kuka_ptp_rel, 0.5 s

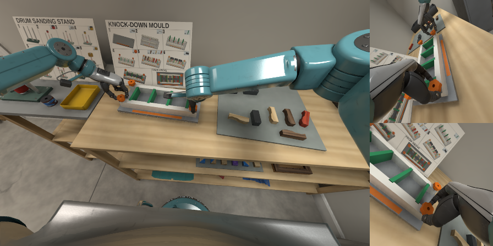R joints 106 12 -106 102 56 -81 104, 521 -8 898, -1 0 -100, 99 -13 -1, 17, tips 14 24 124, 15 68 125, 7 45 63. L joints 92 58 -87 75 119 -66 -64, 558 325 898, 0 0 -100, -31 95 0, 17, tips 14 -25 124, 15 -68 125, 7 -45 63. Torso joints 247. Base. Camera 164 5 1290, 57 4 -82, 7 -100 0

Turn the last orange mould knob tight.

R: PTP_REL {A1 -3.21, A2 -9.50, A3 3.14, A4 -13.33, A5 7.78, A6 -16.91, A7 20.39}
R: GRIP(1.9)
R: SET_thumb({thumb_x -0.4, thumb_y -0.9, thumb_z 0.0})
L: PTP_REL {A1 0.32, A2 -12.50, A3 1.80, A4 -20.47, A5 1.60, A6 -22.30, A7 -29.85}
L: GRIP(2.2)
L: SET_thumb({thumb_x -0.3, thumb_y 4.5, thumb_z 2.2})
L: SET_index({index_x -1.2, index_y -4.2, index_z 2.9})
